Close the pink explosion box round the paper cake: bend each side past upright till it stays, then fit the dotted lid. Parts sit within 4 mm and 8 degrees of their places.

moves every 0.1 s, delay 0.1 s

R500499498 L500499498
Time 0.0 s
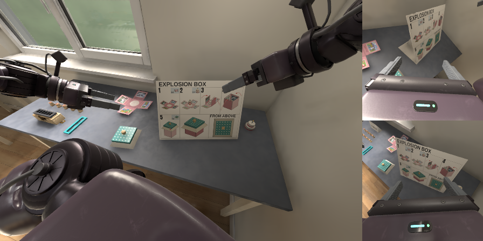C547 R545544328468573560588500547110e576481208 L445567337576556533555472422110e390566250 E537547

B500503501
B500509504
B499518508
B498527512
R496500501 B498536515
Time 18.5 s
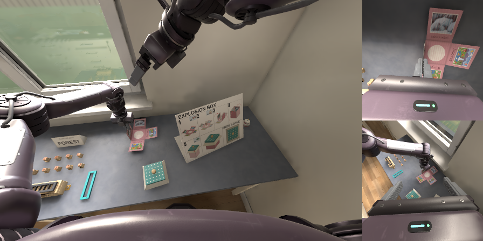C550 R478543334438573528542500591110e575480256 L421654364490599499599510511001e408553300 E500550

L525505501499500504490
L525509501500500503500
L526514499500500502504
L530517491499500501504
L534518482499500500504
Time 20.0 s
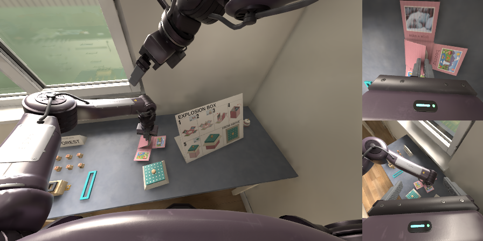C550 R478543334438573528542500591110e575480256 L452663350482598501598518496008e419556306 E500550

L500500497500508499500
L500500497500507500500
L501500498500507500500
L501500498500508499500
L500500498500507499500
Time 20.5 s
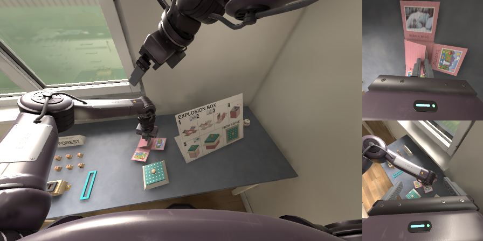C550 R478543334438573528542500591110e575480256 L452663349482598503597518482008e417555305 E500550

L500500498500507499500
L500500498500508500500
L500500497500508500500
L500500497500507499500
L500500497500507499500
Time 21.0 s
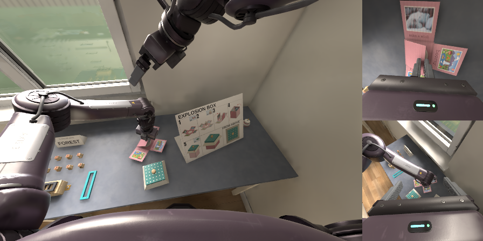C550 R478543334438573528542500591110e575480256 L451663348483598506593518469008e416554305 E500550

L500500498500507500500
L500501498500507500500
L501502498500506499500
L502504497500504499500
hold
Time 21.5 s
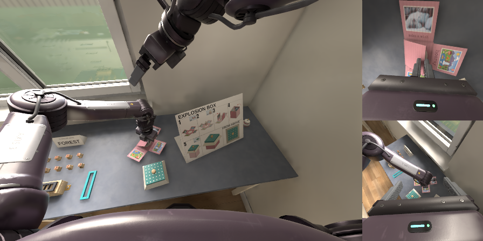C550 R478543334438573528542500591110e575480256 L451664347484598508590518459008e415554304 E500550

L501501498499501500504
hold
hold
L501500499500500499500
hold
hold
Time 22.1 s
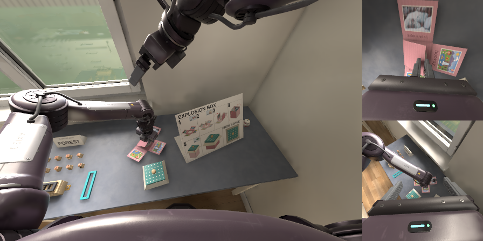C550 R478543334438573528542500591110e575480256 L452664347484598508589518459009e415554304 E500550

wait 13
L500500499
L498495500499500499500
L494485502499500497500
L488478505498500496500
L481477507497500495504
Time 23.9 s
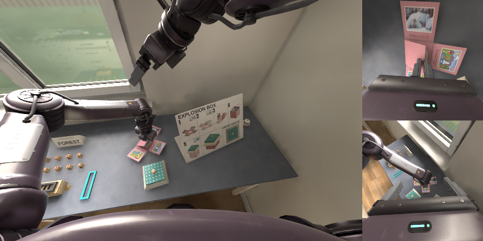C550 R478543334438573528542500591110e575480256 L450660348487599507590515458006e411551302 E500550

L476480510497500495516
L474485511498500495500
L477491510498500494500
L482495508496500491500
L489497505496500492500
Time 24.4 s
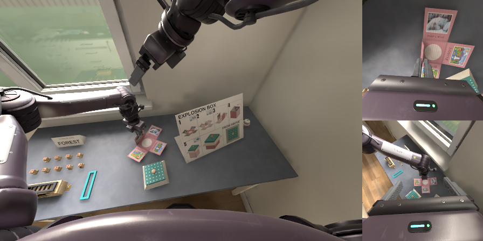C550 R478543334438573528542500591110e575480256 L437652354498600501591503458020e403548297 E500550

hold
L500495499
L501488498500500500500
L502486494501496498500
L503490488502490495500
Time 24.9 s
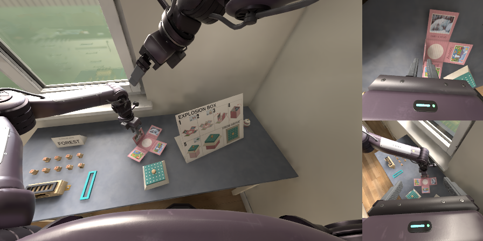C550 R478543334438573528542500591110e575480256 L435649355504600499591496458021e400547295 E500550

L503495483503485493500
L503497483503484492500
L504497483503484492500
L504497483503483492500
L504497483503483491497
